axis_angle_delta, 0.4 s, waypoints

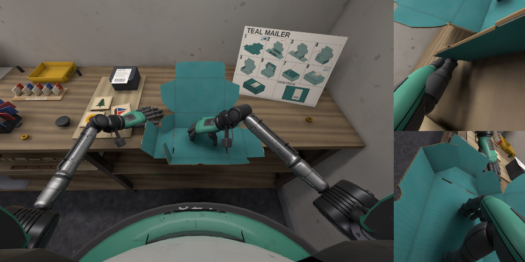R 412 -35 877, 0 1 -100, 30 95 1, 81, tips 15 -1 125, 21 95 125, 5 95 125, -12 97 122, -28 97 106. L 512 230 834, 23 -10 -97, -62 75 -23, 29, tips 54 -104 74, 26 -144 97, 5 -154 102, -18 -145 97, -40 -123 85. Base. Head -1 55. Camera 78 -1 1438, 57 -1 -82, -2 -100 0

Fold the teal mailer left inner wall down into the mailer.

right position: 0.0 -0.1 -0.2; rotation: -0.65 0.59 -0.48 0.2; gripper: 8.1; thumb: 0.0 0.1 0.0; index: 0.0 0.0 0.0; middle: -0.1 0.0 0.0; ring: 0.0 0.0 0.0
left position: -0.1 0.2 0.0; rotation: 0.22 -0.27 0.94 0.5; gripper: 3.0; thumb: 0.2 0.1 0.0; index: 0.0 0.0 0.0; middle: 0.1 0.0 0.0; ring: 0.0 0.0 -0.1; little: 0.0 0.0 0.0
base: 0.0 0.0 0.0
